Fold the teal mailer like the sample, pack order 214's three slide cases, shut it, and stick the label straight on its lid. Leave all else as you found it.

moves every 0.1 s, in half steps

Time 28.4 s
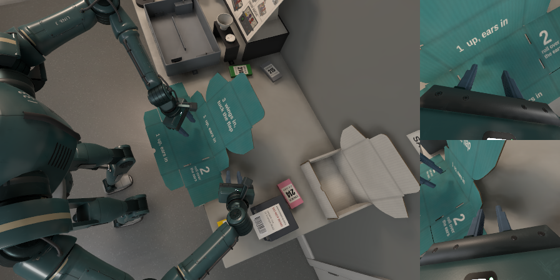C569 R533709297504564577600500495022e473668207 L494713340541590484457503410054e429633403

R524504510487516502500 L500502500515558532500
R524506510487518502491 L499506502521558529494
R524504510488518501500 L499510502525558526500
R522504509488516501490 L498510504526556527500
R525506509487516502500 L500508504526556527500
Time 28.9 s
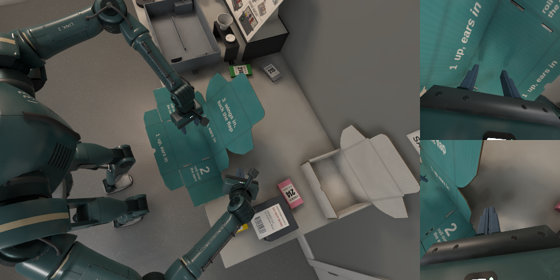C569 R540710300514572567598500479000e476666211 L495715341509599492418503443048e437631393

R524508510487516502500 L502506505524554524500e531506446
R521514520493510501500 L503512504515534515500
R516518529 L501520503506512505497
R512522533 L499524502
R505522534 L499524502
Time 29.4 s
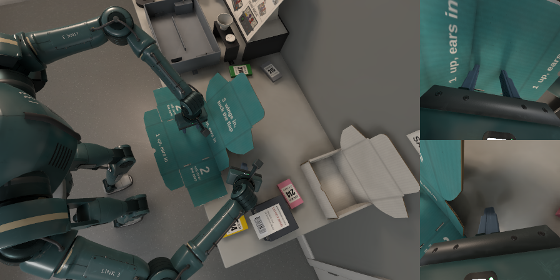C569 R544715307517575563596500474000e480667219 L495719341499600500408499461045e442634385

R496522534 L500524500
R490520533 L500522500
R493514521 L500522500
hold
hold
hold
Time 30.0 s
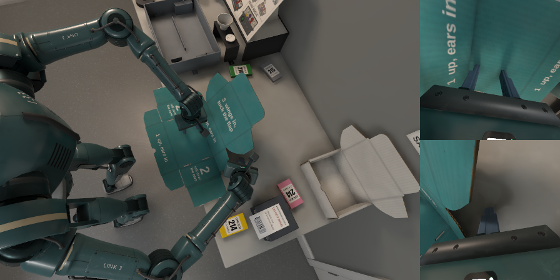C569 R542718312517575563596500474000e480669224 L495721341500600500408501461045e442636385

hold
hold
hold
R500502500
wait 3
R479498489500502500500
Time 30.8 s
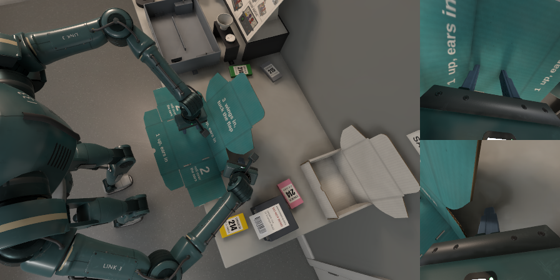C569 R542717312518575563596500473000e480669224 L495721341500600500408501461045e442636385

R456494477500504500500
R443490470e480488435
R444488473e481482441
R443492475499500502500
R440500477
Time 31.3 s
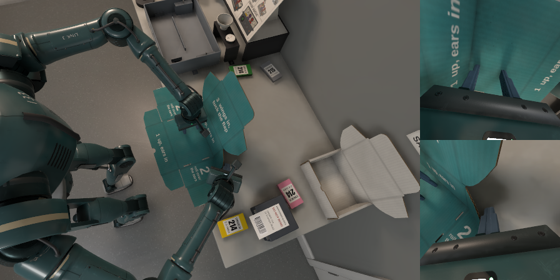C569 R526714304519576563596499471000e475666208 L495721341500600501408501461045e442636385

R439498486
R439490500
R443484518
R451484533
R462490550
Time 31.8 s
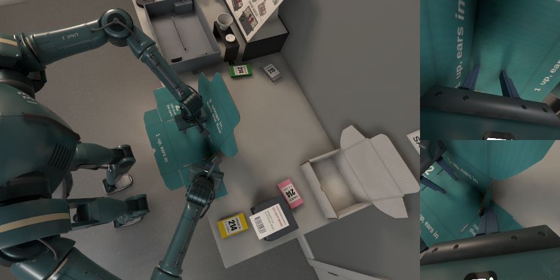C569 R511711307519576562596500471000e472665203 L495721341500600501408501461045e442636385

R476494562 L500522500
R488504566
R500514565
R510526562
R518530552
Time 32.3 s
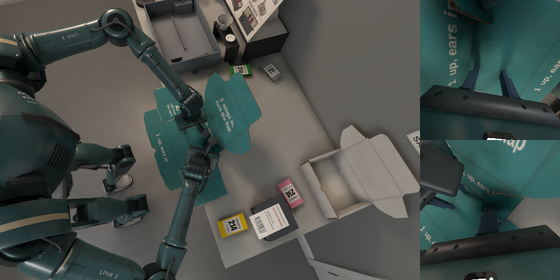C569 R509713323519576562596500471000e477671216 L495721341500600500408501461045e442636385

R512522533
R503506508
R478490477
R455480452
R450476436e478476425
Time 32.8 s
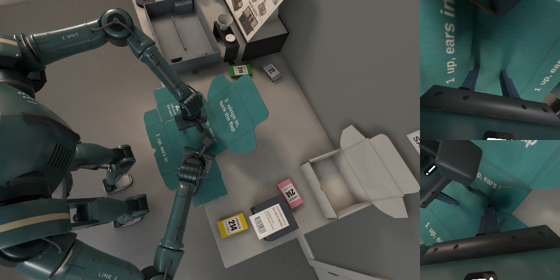C569 R504712320519576563596499471000e475672214 L495721341500600500408501461045e442636385

R458478429e475468423
R476488420
R494496413502498501500
R500504410507494499500
R494506416514488498500
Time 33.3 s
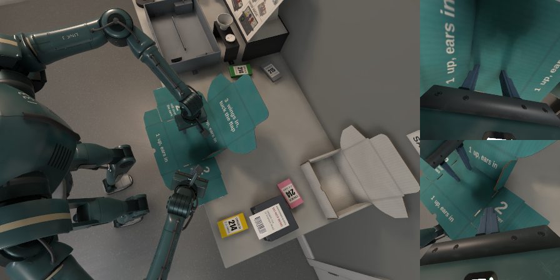C569 R499710300518574565596500473000e466662193 L495721341500600500408501461045e442636385

R491508432520482497500
R491508448522482496500
R493508453522482496500
R487512460522482496500
R477516466524482497500e464504479
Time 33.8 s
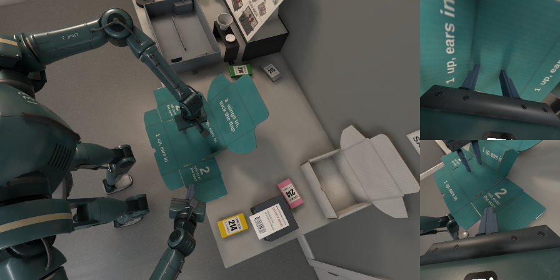C569 R495712284508557582599500490000e454653180 L495721341500600500408501461045e442636385

R467522472526480498500e464518483
R465522473528480499500e465526489
R459526474532482499500
R444546477538486500500
R433566490540490501500e443588511
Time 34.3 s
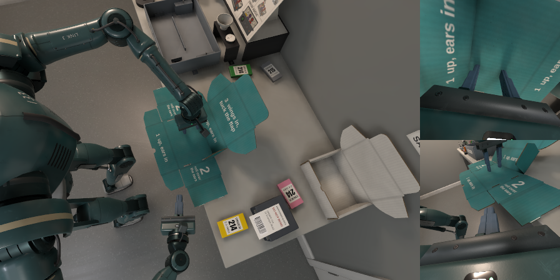C569 R483720277496530595600500505000e444661177 L495721341500600500408501461045e442636385

R446568517531494501500e440606528
R462558546520498501500e452602540
R470532570e467578541
R472508580e478554534
R475490582
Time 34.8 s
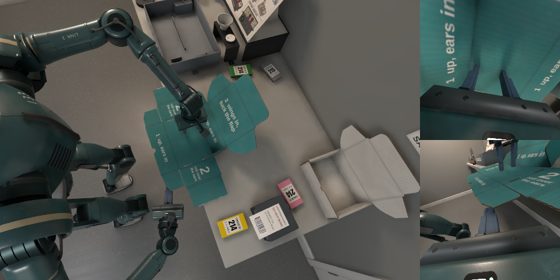C569 R473729292494517598600500506000e433684186 L495721341500600500408501461045e442636385

R477478574
R486458544494500499500
R495444518487500500500
R511440508478500500500
R521442511471500499500
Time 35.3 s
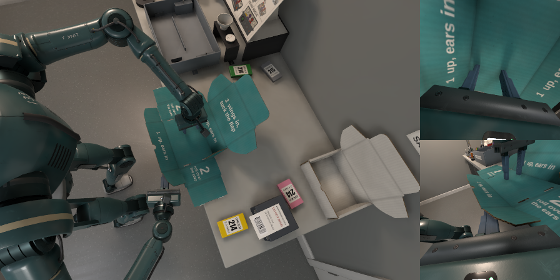C569 R471717300494530595600500506000e441677185 L495720341499600500408500462045e442636385

R528450515467500498500 L501524498500500500500
R535462516465500498500
R543470518465500498500e561466525 L498524499
R552478525462500498500
R561488530464502499500
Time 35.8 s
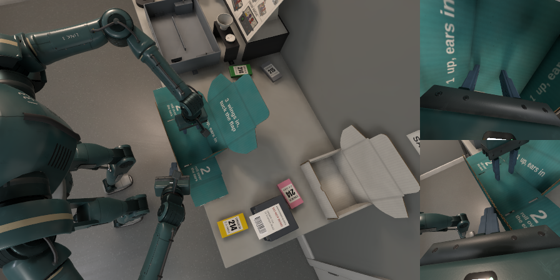C569 R480709305494560580600500507000e460664188 L495720341500600500408501461045e442636385

R567502535476502499500
R558514532488502498500
R535512520
R506504497498504499500
R479498462497512501500
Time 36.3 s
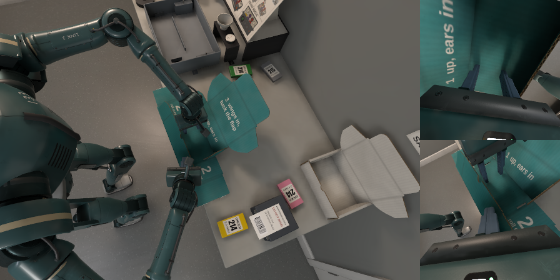C569 R488709308497567574600500505000e467667197 L496721341501600500408501461045e442636385

R464506436493520501500
R458524426491526500500
R464540427488530501500
R474548425487536504500
R486542436487534504500
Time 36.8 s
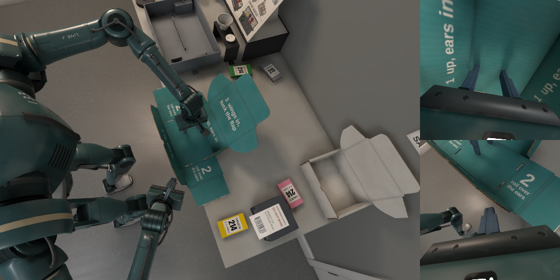C569 R479716290513573567598500480000e455658182 L496721341501600500408501461045e442636385

R495524466492520503500
hold
R503502499
hold
R512500502
R536496510500498500500
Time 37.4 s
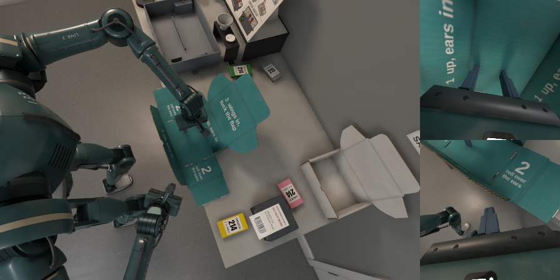C569 R479718286518576563596500472000e453657181 L496721341501600500408501461045e442636385

R552492516
R560490520500498500500
R559490522500494500500
R554490531500484500500
R542488545499472502500
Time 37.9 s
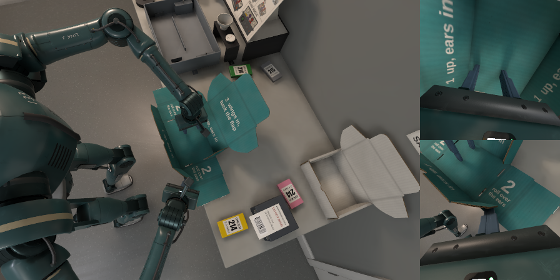C569 R493716292514575564598500479000e459661187 L496721341501600500408501461045e442636385

R526486563499456502500
R508486576500444500500
R482492578500440500500
R458502571500450500500
R443516558501470498500e521518547
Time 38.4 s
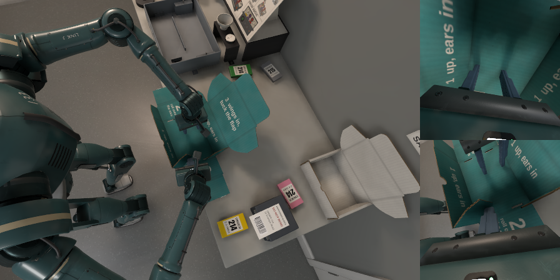C569 R491713310483576563597501525000e472669206 L496721341501600500408501461045e442636385

R446522539501488498500
R470516518500496500500
R504500505
R541482499500504500500
R567468497500508500500
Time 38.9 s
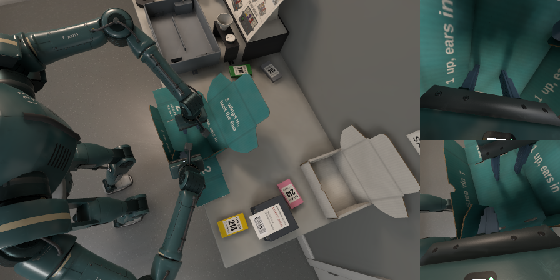C569 R487714315481576563596500529000e474670209 L496721341501600500408501461045e442636385

R577460491500512500500
R571464472500528500500
R554476436500560500500
R528492408500578500500
R498502409503572499500
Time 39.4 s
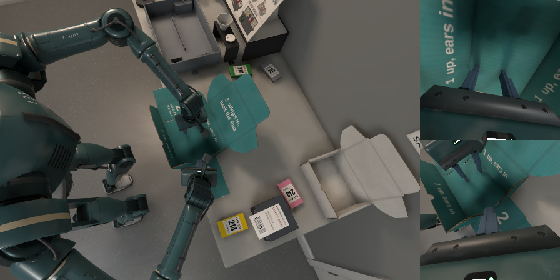C569 R502706303507576565600499491000e469663198 L496721341501600500408501461045e442636385

R480510417504564500500
R472514420504560500500
R472516420503552499500
R473524423503540499500
R472534424503528499500
